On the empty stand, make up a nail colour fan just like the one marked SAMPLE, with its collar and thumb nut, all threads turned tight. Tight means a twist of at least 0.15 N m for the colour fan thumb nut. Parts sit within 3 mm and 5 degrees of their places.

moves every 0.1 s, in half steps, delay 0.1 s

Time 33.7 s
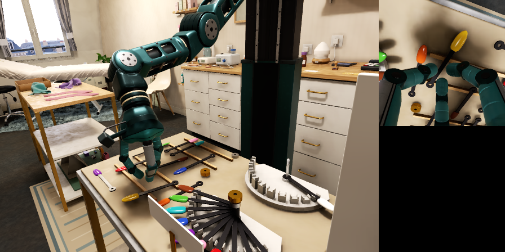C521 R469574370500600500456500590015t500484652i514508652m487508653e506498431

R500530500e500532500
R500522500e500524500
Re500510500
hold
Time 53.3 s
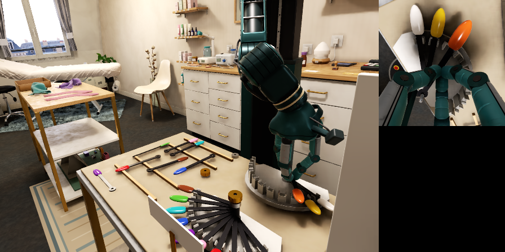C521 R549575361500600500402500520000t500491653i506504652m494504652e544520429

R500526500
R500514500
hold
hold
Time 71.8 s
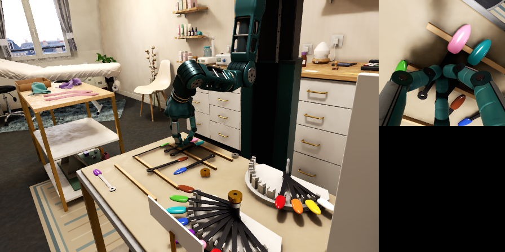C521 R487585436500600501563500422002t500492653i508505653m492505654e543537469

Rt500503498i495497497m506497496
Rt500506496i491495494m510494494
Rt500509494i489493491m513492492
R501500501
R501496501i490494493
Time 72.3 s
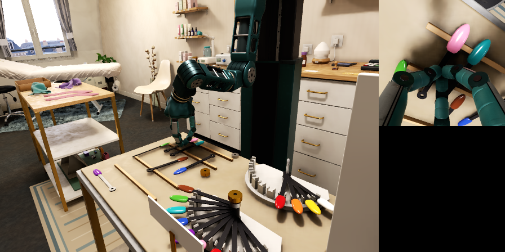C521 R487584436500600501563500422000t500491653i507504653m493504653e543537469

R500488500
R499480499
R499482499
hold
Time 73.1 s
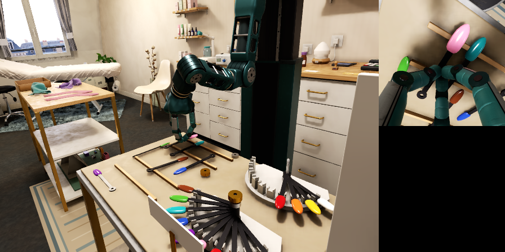C521 R487579435500600500563500422000t500491653i507504652m494504652e543537468

R493458452475500529500
R492462433458500549500
R493468418445502555500
R495474405438506548500
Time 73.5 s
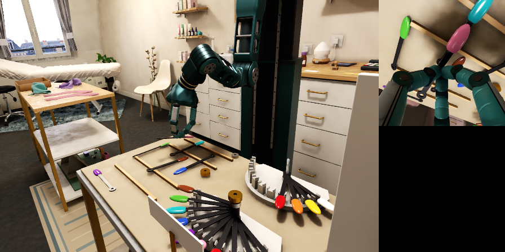C521 R484571420469591474562498422000t500491653i507504652m494504652e549538473

R500478392441514526500
R504480386449520502500
R511482381457526481500
R521484383463532467500
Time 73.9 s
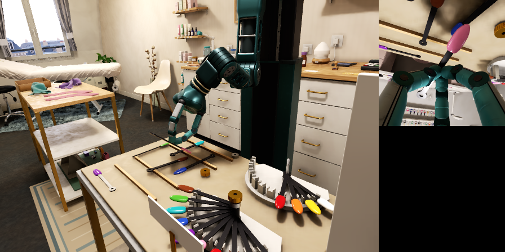C521 R485566398457574449553475419000t500491653i507504652m494504652e549538471

R534484388464536457500
R544484392463540450500
R553486402463546441500
R560488412465548437500
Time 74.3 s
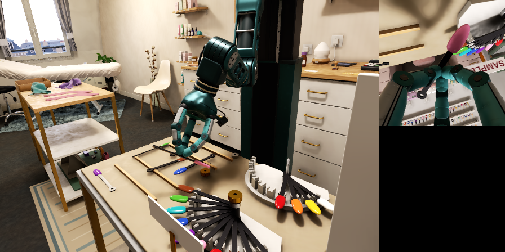C521 R493563373464571440514440421000t500491653i507504652m494504652e542533453

R565490427466550436500
R569492439469550433500
R570494455473552431500
R569496468476552432500
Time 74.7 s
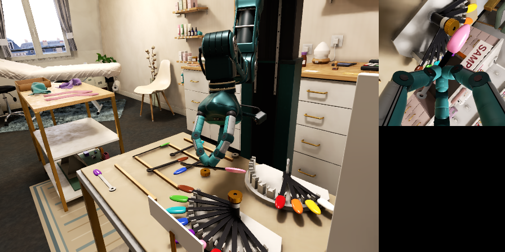C521 R508561357474571434454431444000t500491653i507504652m494504652e539528444

R568498479479552432500
R567498489485554432500
R561500497500556434500
R558500503514558437500
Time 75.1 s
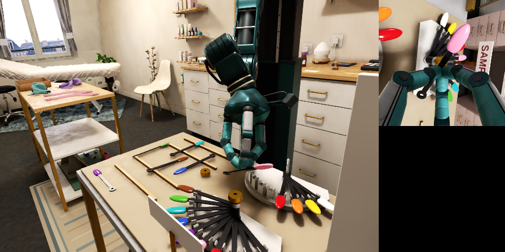C521 R523560353483574435410462481000t500491653i507504652m494504652e540530446

R552500505528558443500
R546502508539558449500
R542506509548560457500
R538508514552560467500
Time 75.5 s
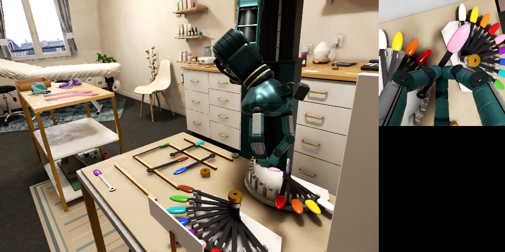C521 R535561355494594466404503527000t500491653i507504652m494504652e541527440

R535510514550558477500
R531512512544554485500
R524518513530544491500
R515522510513532496500
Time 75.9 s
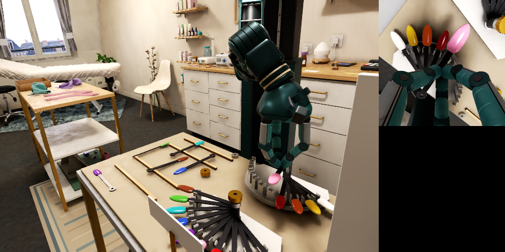C521 R542564358499600497420501560000t500491653i507504652m494504652e543523433

R507516507504518499500
R503504503
hold
hold
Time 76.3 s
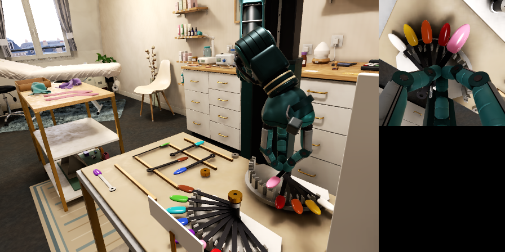C521 R543566360500600501428500569000t500491653i507504652m494504652e544524434

R495500513
R490500524499498501500
R488502525
R491506520
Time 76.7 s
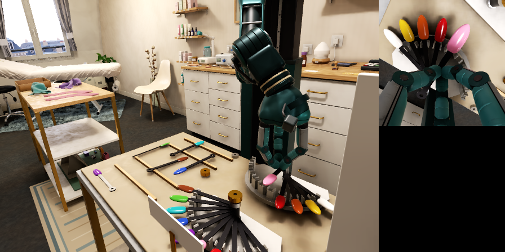C521 R542567363500600500427500568000t500491653i507504652m494504652e544526438

R496508510
R500508503
hold
hold
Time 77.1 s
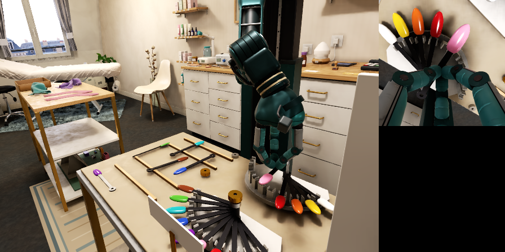C521 R541568365500600500427500568000t500491653i507504652m494504652e544527439

hold
R500502500
R499504499
R499504499501500499500
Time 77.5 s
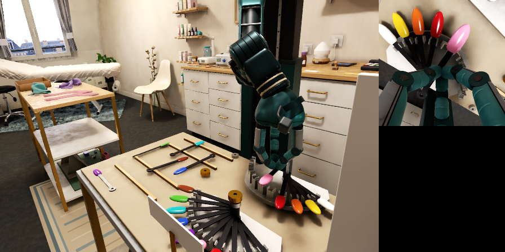C521 R541568365500600500427500568000t500491653i507504652m494504652e544527439

R500504500
R500504500
R500506500
hold
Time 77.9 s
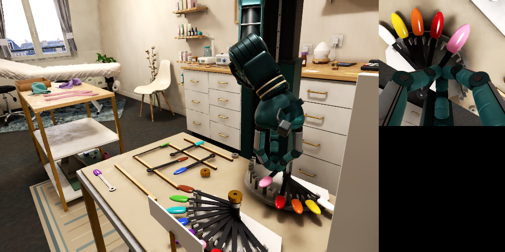C521 R541569365500600500427500568000t500491653i507504652m494504652e544527439

hold
hold
R501514501
R500528503
R499534501
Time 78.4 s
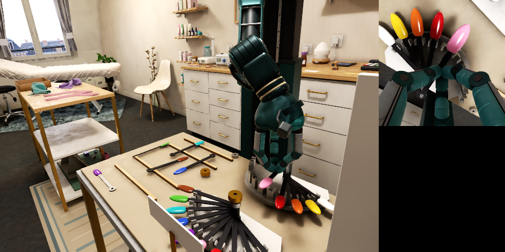C521 R541571365500600500427500568000t500491653i507504652m494504652e544527439

R500532500
R500524500
R500512500
R500504500
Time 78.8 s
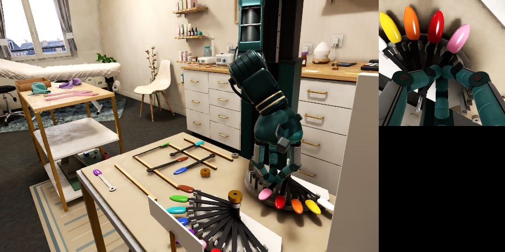C521 R541578365500600501427500568000t500491653i507504652m494504652e544527440

hold
hold
Rm511494493
Rt500506496i494497496m507496495
Rt500499499i502501499m499501499
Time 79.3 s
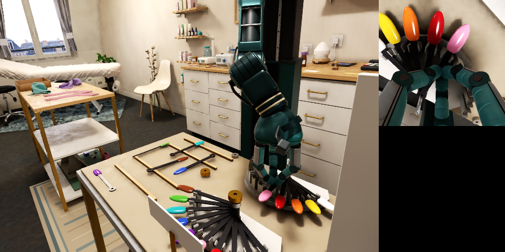C521 R541578365500600500427500568000t500491653i507504652m494504652e544527440

Rt500494499i507504500m493504500
Rt500493500i507504501
hold
hold
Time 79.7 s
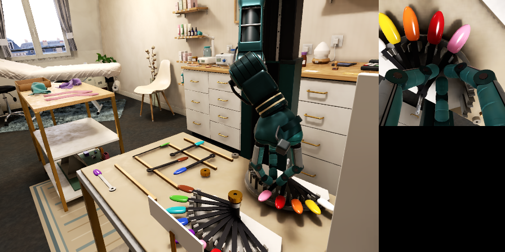C521 R541578365500600500427500568011t500485652i511506651m488507652e544527440

Ri503502501
hold
R500498500i504502501
R497492500499502501500i504502502
R487478504497506500500i504502502
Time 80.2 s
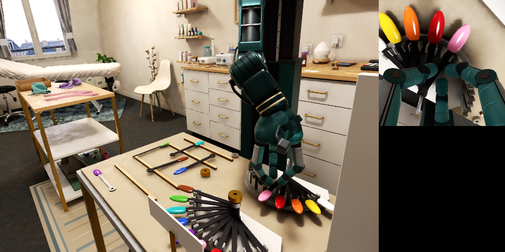C521 R541578365500600500427500568014t500484652i513507652m487508652e544527440

R472466508494510500500
R443462516486522502500i499500500
R416466525474532505500
R400476532469538505500
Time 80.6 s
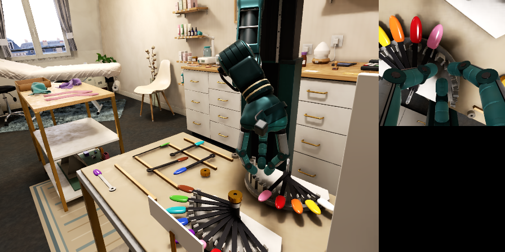C521 R529570368497599489439507579016t500484652i515509653m487508652e542531448

R392482531467542506500
R389488531473544506500
R388492530480544505500
R386496529487544501500
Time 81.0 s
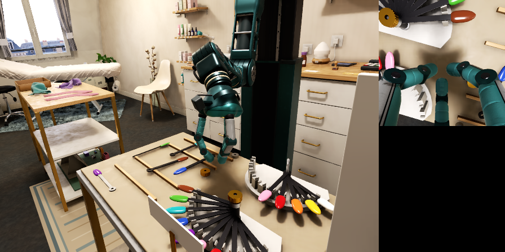C521 R505566374487595471467523591015t500484652i514508653m487508652e541535460

R386498529493544498500
R386500528496544498500
R386502528496544498500
R386502528494544497500
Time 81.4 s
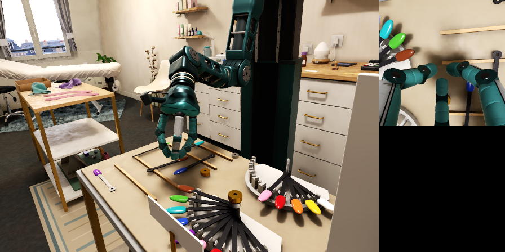C521 R482566380480594472495528596015t500484652i514508653m487508652e537534461

R386504528497544494500
R386504528503544489500
R385504527509542483500
R386506526515542478500
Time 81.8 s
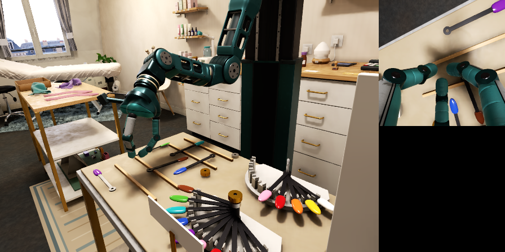C521 R457567387479595479529527592015t500484652i514508653m487508652e527530457

R389508523519542474500
R408506519519536474500
R429504515517528478500
R449504513512520486500
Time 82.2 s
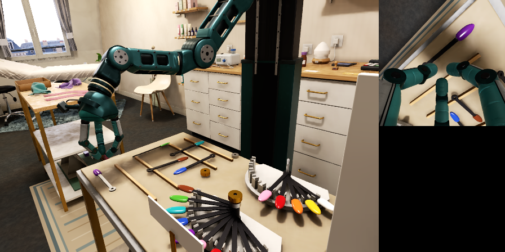C521 R435569393495600495558506581015t500484652i514508653m487508652e506515448

R462504509506514494500
R479504507501508499500
hold
hold
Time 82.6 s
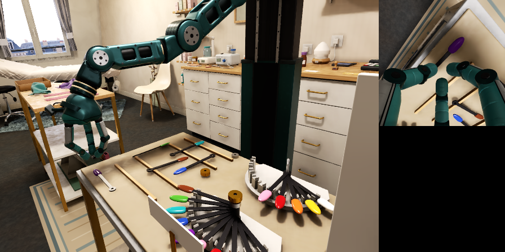C521 R429570395501600500565500576015t500484652i514508653m487508652e495501443

R500500497501500501500
hold
R500502500
R500514500e501516501
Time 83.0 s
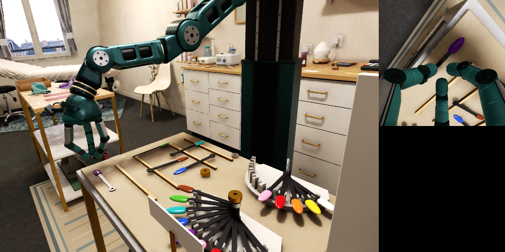C521 R428570394500600500565500576015t500484652i514508653m487508652e495501443

R500530500e500532500
R500540500e500542500
R500542500e500542500
R500536500e500540500
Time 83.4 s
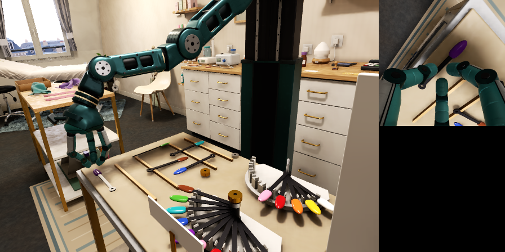C521 R428578395500600500565500576015t500484652i514508653m487508652e495509443

R500522500e500526500
hold
hold
hold
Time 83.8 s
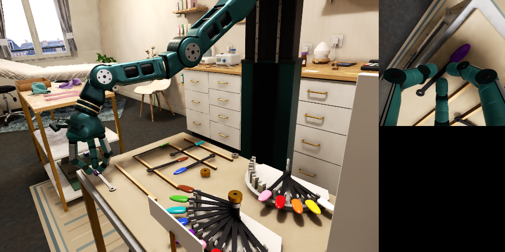C521 R428581395500600500565500576015t500484652i514508653m487508652e495513443

hold
hold
R520512495500514500500
R538520491499524499500
R534520495500518500500
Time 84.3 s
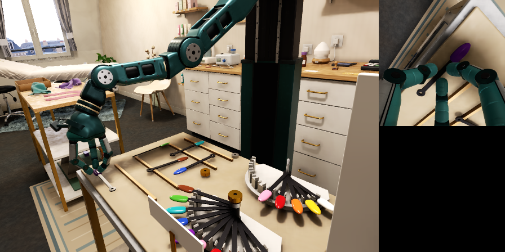C521 R431583394500600500570500571015t500484652i514508653m487508652e499517443

R517514498
R507516499
R500514500
R499510499
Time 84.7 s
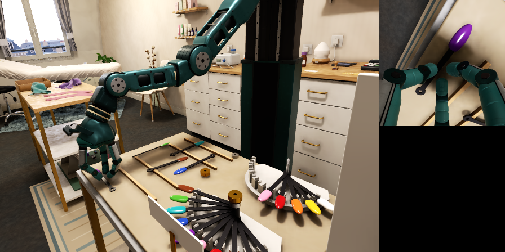C521 R435586393500600500574500567015t500484652i514508653m487508652e501519443

R499506499
hold
hold
Rt500502500i497498499m502499500
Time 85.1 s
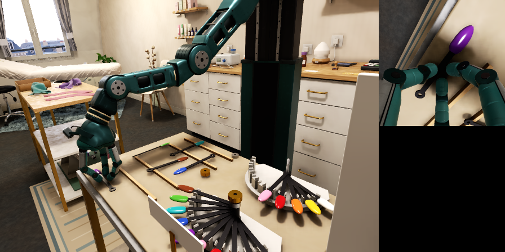C521 R435587393500600500574500567015t500484652i514508653m487508652e501518443

Rt500504500i495497499m504498500
Rt500504500i495497500
Rt500504500m504498500
Rt500505500i496498500m504498500
Rt500505500i495497500m504498500
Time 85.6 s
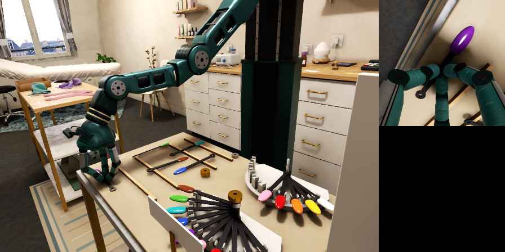C521 R435587393500600500574500567006t500488652i510506653m491505652e501519443

Rt500505500m504498500
Rt500505500i494497499m504498500
Rt500503498i494497496m504497497
Rt500506496i490494493m508495494
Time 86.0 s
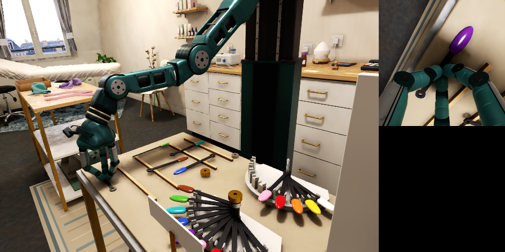C521 R435587393500600500574500567001t500492653i509505654m493504653e501519443

Rt500509495i486492491m512493492
R501502499t500509495
R501496499
R500488500
